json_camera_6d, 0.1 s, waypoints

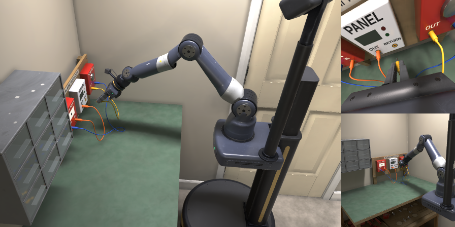R -364 -71 1526, -77 53 36, 4 -52 86, 11. Base. Camera 1065, 4 -80 -60
{"arm": {"position": [-0.364, -0.071, 1.526], "rotation": [-0.638, -0.672, -0.377, 0.038, -0.516, 0.856], "gripper": 0.011}, "base": [0.000, 0.000, 0.000]}

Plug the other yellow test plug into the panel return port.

{"arm": {"position": [-0.387, -0.076, 1.527], "rotation": [-0.614, -0.695, -0.376, 0.054, -0.512, 0.858], "gripper": 0.000}, "base": [0.000, 0.000, 0.000]}
